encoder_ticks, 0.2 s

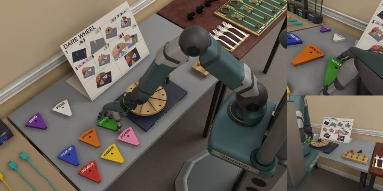R joints -20 38 118 -17 36, 571 225 13, 2 39 -92, 99 -14 -4, 71, tips 15 -12 123, 15 106 124, 6 43 74. Torso joints 566. Base. Camera 52 850 1224, 30 -54 -78, -88 -47 -1
1815,2485,3385,1859,2461,71,15,-12,123,15,106,124,6,43,74,566,0,0,2048

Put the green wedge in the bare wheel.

1815,2485,3385,1858,2458,61,15,-3,125,15,97,126,6,43,74,566,0,0,2048
